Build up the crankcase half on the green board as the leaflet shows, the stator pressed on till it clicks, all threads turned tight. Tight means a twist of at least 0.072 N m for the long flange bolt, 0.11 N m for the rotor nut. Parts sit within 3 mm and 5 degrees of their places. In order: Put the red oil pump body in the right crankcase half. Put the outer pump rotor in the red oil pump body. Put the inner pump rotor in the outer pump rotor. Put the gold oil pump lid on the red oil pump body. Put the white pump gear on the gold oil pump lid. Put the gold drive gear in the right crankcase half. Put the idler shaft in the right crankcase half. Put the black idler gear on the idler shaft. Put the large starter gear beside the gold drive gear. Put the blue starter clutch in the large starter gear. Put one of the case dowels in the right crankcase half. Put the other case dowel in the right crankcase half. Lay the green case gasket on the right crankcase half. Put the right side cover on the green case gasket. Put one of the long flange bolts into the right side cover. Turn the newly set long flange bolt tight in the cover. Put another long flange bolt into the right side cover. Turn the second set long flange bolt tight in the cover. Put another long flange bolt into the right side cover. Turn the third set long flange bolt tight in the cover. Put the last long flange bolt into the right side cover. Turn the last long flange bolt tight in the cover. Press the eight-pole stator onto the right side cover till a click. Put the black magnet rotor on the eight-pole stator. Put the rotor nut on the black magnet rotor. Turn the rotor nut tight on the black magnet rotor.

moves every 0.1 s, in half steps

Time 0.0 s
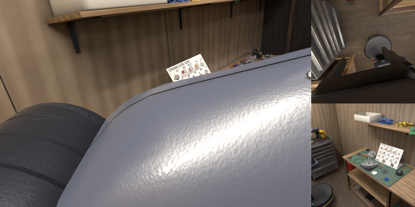C524 R486579263500600500554500584110e567500259

R502500501
B501498500
B504493498
R501498502 B508486496
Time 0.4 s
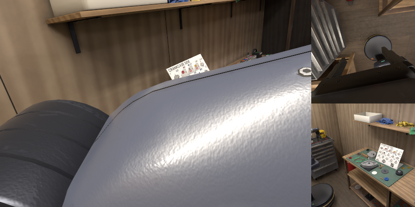C524 R486580264500600500554500584110e568500261

B513478495
B517471494
B520465492
B523460491
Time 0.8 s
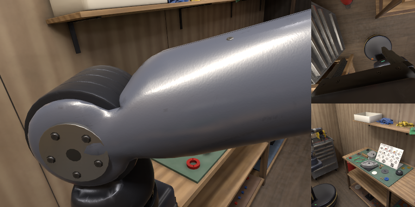C524 R488579284500600500556500583110e568500275

B526454490
B529450489
B530447488
B532444487
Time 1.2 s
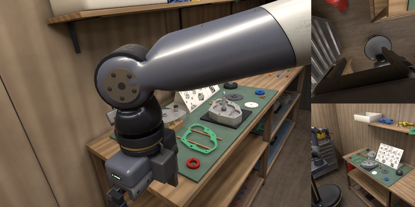C524 R490579314500600500559500581110e571500301

B533441486
B534439486
B534440487
B534440487
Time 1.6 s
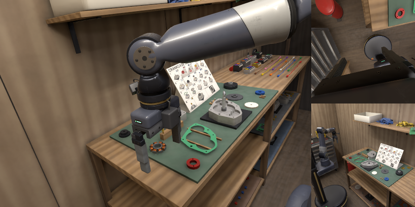C524 R495579344500600500562500579110e575500333

B534441486
B532443487
B531446488
B528451489
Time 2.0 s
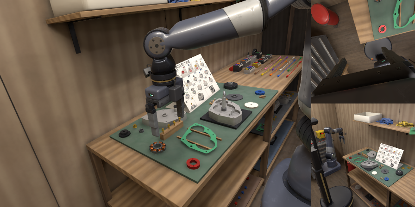C524 R501579381500600500565500576110e580500362

B526456489
B523461491
B519466492
B515473494
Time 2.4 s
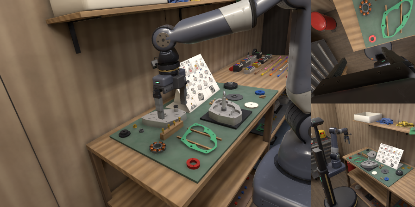C524 R506579403500600500567500574110e584500383

B512479495
B508486497
hold
hold
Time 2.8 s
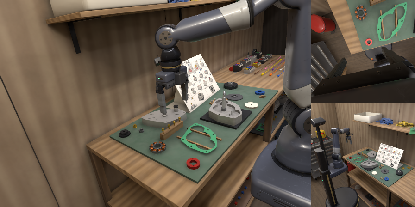C524 R507579409500600500568501574110e586500391

hold
hold
hold
E503500
E519501
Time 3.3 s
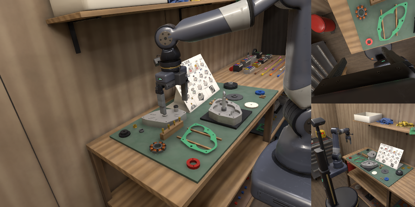C524 R507579409500600500568500574110e586500391

E547502
E580503
E610504
E633505
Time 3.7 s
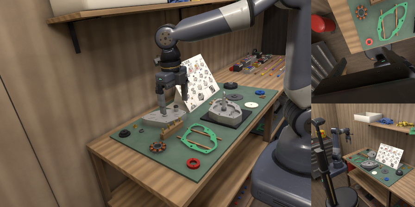C524 R507579409500600500568500574110e586500391

E647505
E650506
E641505
E621505
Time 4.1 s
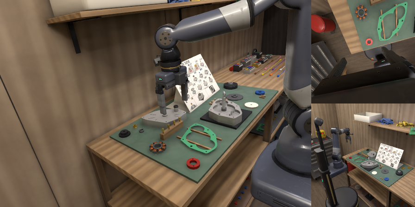C524 R507579409500600500568500574110e586500391

E593503
E558502
hold
hold
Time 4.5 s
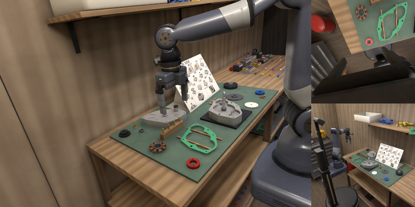C524 R507579409500600500568500574110e586500391

hold
hold
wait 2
R510510502500500500464
R520526504500498500500
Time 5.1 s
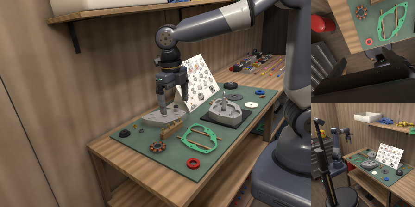C524 R508580409500600500568500574106e587500391

R528558507
R532592508500498500500
R534610507500498500500
R534612507500496500500
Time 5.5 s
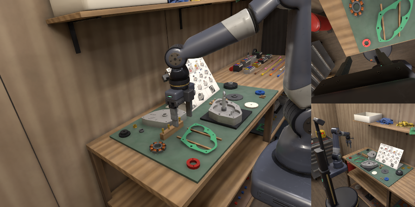C524 R514598410500600500566500575074e585500392

R530604505
R523588504
R517576503
R513564502500498500500
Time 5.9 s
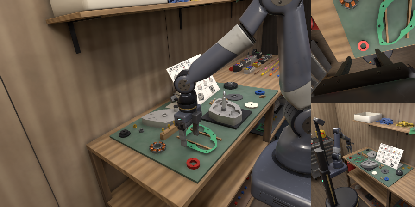C524 R519619411500600500565500576074e577503395

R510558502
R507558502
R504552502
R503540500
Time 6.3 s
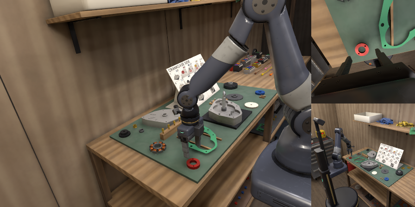C524 R520632411500600500565500576074e568506397

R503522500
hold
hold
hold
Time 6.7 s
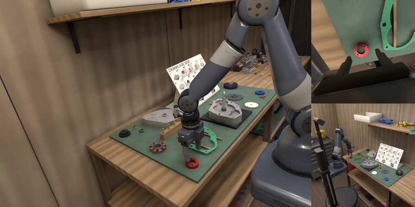C524 R520635411500600500565500576074e566507398

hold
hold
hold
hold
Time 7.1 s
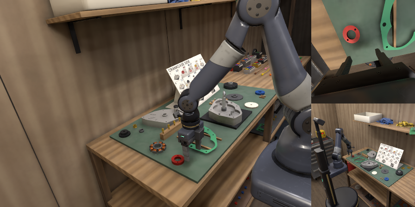C524 R520635411500600500565500576074e566507398

hold
R494486505
R480478511
R458486520
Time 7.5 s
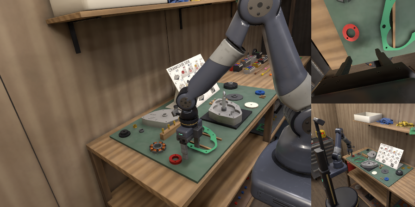C524 R518632412500600500565500576074e567507398

R442500529501498501500
R439510529
R447516525
R464520517
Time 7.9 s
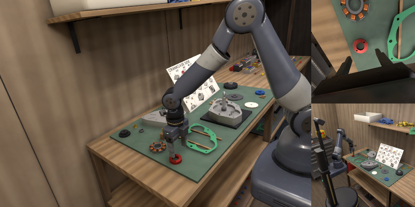C524 R505634418500600500564500577074e558512401

R484522509
R496514504500500503500
hold
hold
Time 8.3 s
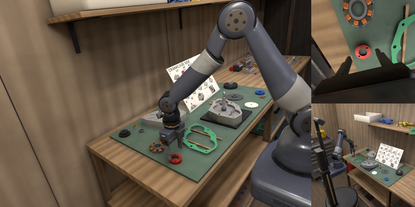C524 R503637419499600500564500577074e555515403

hold
R501518499
R501536499
R501536499
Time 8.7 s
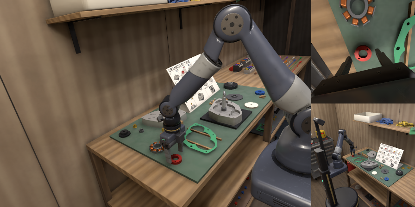C524 R503642419499600500564500577074e553517404

R501526499
R503512500
R503504500
hold
R501498501500500500473
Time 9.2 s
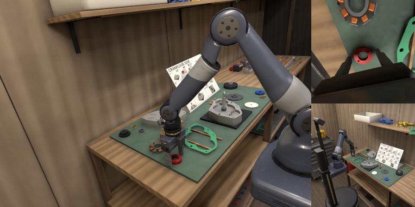C524 R503645419499600500564500577074e550519404

hold
hold
hold
hold
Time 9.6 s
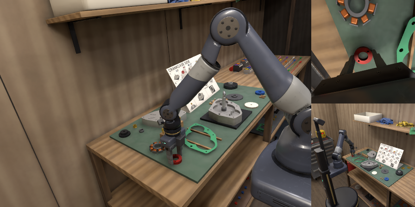C524 R503645419499600500564500577053e550519404

hold
hold
R501498499500500500494
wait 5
R504478502
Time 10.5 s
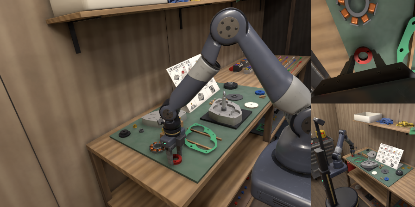C524 R503645419499600500564500577053e550519404

R507458505
R515452510500502500500
R526454519500506500500
R541460536500510500500
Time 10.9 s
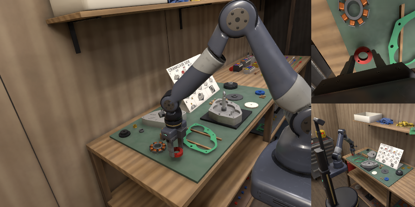C524 R505637421499600500565500576053e557513403

R560468550500512500500
R578478564500516500500
R591484574500520500500
R595488579500520500500
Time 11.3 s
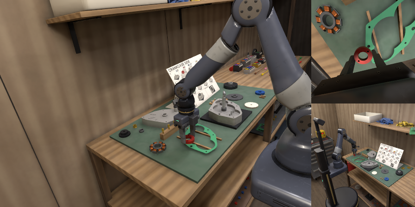C524 R521631435498600500574501567053e569508408

R596490577500520497500
R596488577500520497500
R595488579501520499500
R598488579501522499500
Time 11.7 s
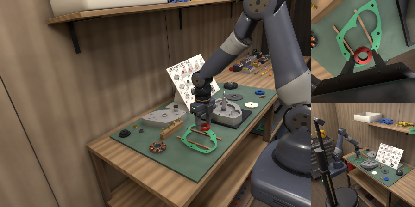C524 R542628452499600500584501555053e580506413

R598488579501522499500
R596488580501520499500
R595490579501520499500
R595490579501520499500
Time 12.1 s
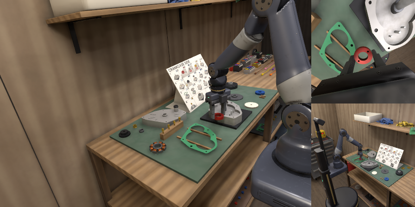C524 R562626469499600500591501541053e589505419

R593488577501520499500
R585490568500518500500
R569498556499516499500
R548510540500510497500
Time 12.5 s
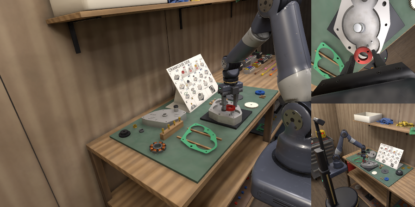C524 R579624482499600500596501529053e596507426

R526520522501504499500
R510516507
hold
hold
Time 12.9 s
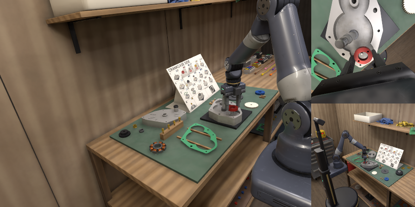C524 R584627486500600500597500526053e597509429

R500498500
R500500500500502500500
R499504499
R496510498
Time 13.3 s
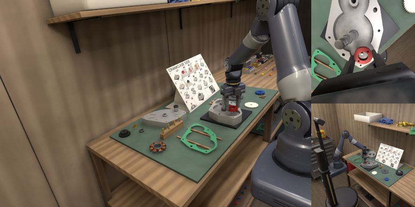C524 R583628486500600500597500525053e596509429

R496512498
R496512498
hold
hold
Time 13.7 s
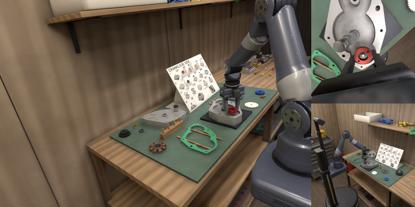C524 R582630486500600500597500525053e596510431

hold
hold
hold
R500500497
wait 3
R500506500
